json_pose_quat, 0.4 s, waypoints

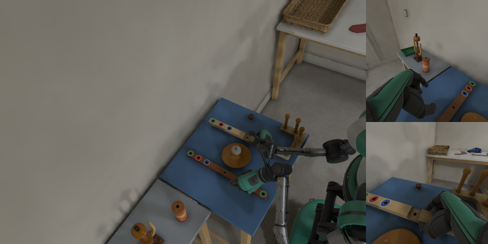R 543 -170 41, 57 -9 -82, -15 -99 0, 16, tips 15 24 124, 15 66 125, 7 44 70, -9 40 62, -20 40 55. L 520 126 188, 50 -30 -81, -51 -86 0, 28, tips 15 -17 124, 15 -77 126, 6 -43 74, -10 -40 66, -22 -39 60. Base. Camera 314 674 1401, 36 -48 -80, -89 -43 -15
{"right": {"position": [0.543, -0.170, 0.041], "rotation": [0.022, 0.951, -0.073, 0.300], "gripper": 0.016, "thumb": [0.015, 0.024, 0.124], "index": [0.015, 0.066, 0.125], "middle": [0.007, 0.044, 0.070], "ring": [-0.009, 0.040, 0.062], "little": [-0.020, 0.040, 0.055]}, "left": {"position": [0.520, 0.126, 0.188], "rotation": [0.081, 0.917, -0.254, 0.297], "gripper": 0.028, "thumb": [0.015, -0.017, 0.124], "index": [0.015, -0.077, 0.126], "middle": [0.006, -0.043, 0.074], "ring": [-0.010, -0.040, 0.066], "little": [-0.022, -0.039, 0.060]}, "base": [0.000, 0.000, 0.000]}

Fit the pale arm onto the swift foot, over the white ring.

{"right": {"position": [0.560, -0.148, 0.118], "rotation": [-0.018, 0.952, 0.051, 0.302], "gripper": 0.001, "thumb": [0.016, 0.038, 0.121], "index": [0.017, 0.054, 0.122], "middle": [0.007, 0.044, 0.066], "ring": [-0.010, 0.040, 0.058], "little": [-0.021, 0.040, 0.052]}, "left": {"position": [0.519, 0.126, 0.188], "thumb": [0.014, -0.017, 0.125], "index": [0.015, -0.077, 0.125], "ring": [-0.010, -0.040, 0.067], "little": [-0.021, -0.039, 0.060]}}
